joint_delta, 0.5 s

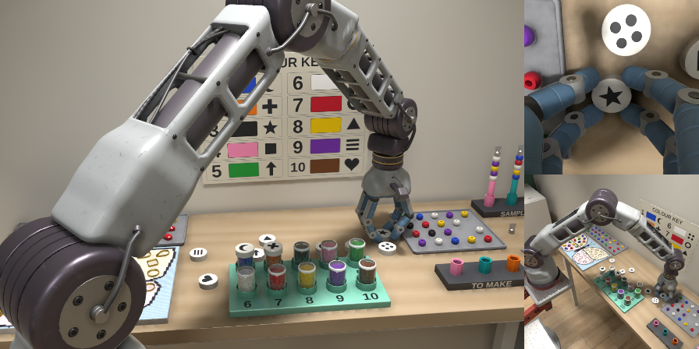R joints 50 47 84 0 48 -143, 721 -499 15, 0 -1 -100, -6 100 -1, 17, tips 18 -17 146, 18 16 147, -18 15 147, -18 -15 147. Torso joints 345. Camera -156 -170 537, 92 -8 -39, -10 -99 -3

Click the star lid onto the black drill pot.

R499482508500510506483t500511496i500483493m500483493r500517492
